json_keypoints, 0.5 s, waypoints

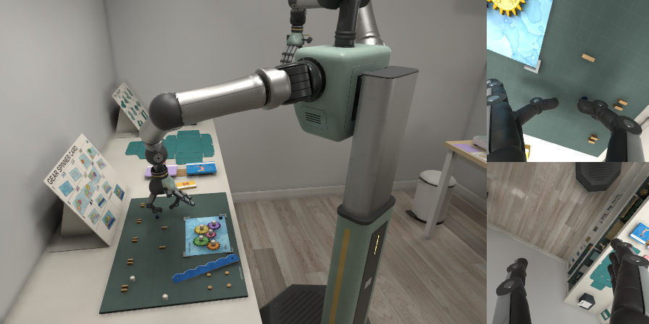R 557 -404 487, 0 0 -100, 0 100 0, 126, tips 0 -75 145, 23 74 147, 0 74 147, -23 74 147. L 438 464 45, -2 -6 -100, 30 95 -6, 26, tips 0 23 129, 23 -100 132, 0 -21 131, -23 -102 130. Base. Camera -521 987 744, 65 -63 -42, -69 -72 1
{"right": {"points": [557.5, -404.2, 607.3, 557.2, -477.2, 487.2, 557.2, -331.1, 487.3], "thumb": [0.0, -75.3, 145.1], "index": [23.0, 73.6, 146.7], "middle": [0.0, 73.6, 146.7], "ring": [-23.0, 73.6, 146.7]}, "left": {"points": [439.6, 471.1, 164.9, 444.5, 486.0, 43.7, 430.9, 442.6, 46.4], "thumb": [0.0, 22.5, 129.0], "index": [23.0, -99.6, 131.8], "middle": [0.0, -20.7, 131.1], "ring": [-23.0, -101.7, 130.1]}, "base": [0.0, 0.0, 0.000]}

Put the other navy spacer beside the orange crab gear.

{"right": {"points": [557.5, -404.0, 607.6, 557.1, -477.0, 487.5, 557.2, -330.9, 487.6]}, "left": {"points": [463.4, 497.0, 154.9, 466.4, 512.9, 33.8, 458.7, 467.8, 36.4], "thumb": [0.0, 21.8, 129.0], "index": [23.0, -103.9, 127.6], "middle": [0.0, -20.9, 131.0], "ring": [-23.0, -102.5, 129.0]}, "base": [-0.1, 0.1, 0.000]}
